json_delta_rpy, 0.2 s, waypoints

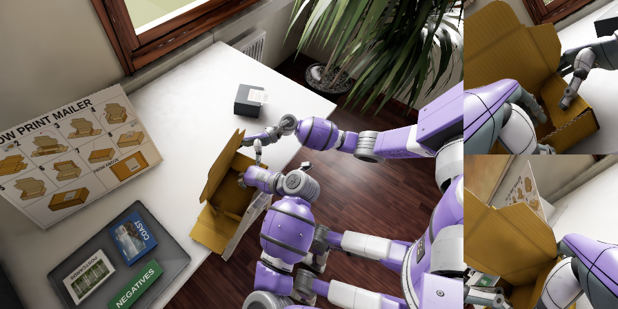R 517 -85 793, -11 96 -27, 99 10 -6, 96, tips 16 -9 123, 21 97 126, 4 106 125, -13 107 121. L 447 -37 789, 12 -9 -99, -99 2 -12, 36, tips 15 -15 124, 21 -66 124, 4 -67 124, -13 -67 121. Base. Camera 380 273 1464, 23 -47 -85, -88 -48 3

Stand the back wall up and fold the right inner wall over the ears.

{"right": {"position": {"x": -0.7, "y": -0.3, "z": -4.9}, "rotation": {"roll": -0.2, "pitch": -1.0, "yaw": 0.2}, "grip": 0.95, "thumb": {"thumb_x": -14.1, "thumb_y": 3.4, "thumb_z": -1.0}, "index": {"index_x": 0.1, "index_y": -1.2, "index_z": 0.3}, "middle": {"middle_x": 0.0, "middle_y": 0.2, "middle_z": 0.0}, "ring": {"ring_x": -0.1, "ring_y": -0.5, "ring_z": 0.6}}, "left": {"position": {"x": 5.6, "y": -9.6, "z": 2.6}, "rotation": {"roll": -0.3, "pitch": -5.8, "yaw": 0.1}, "grip": 0.55, "thumb": {"thumb_x": 0.4, "thumb_y": 4.7, "thumb_z": 0.2}, "index": {"index_x": 0.2, "index_y": -12.7, "index_z": 1.3}, "middle": {"middle_x": 0.0, "middle_y": -11.2, "middle_z": 1.2}, "ring": {"ring_x": 0.4, "ring_y": -12.2, "ring_z": 0.5}}, "base": {"forward": -0.1, "left": -0.4, "turn_left": 0.0}}
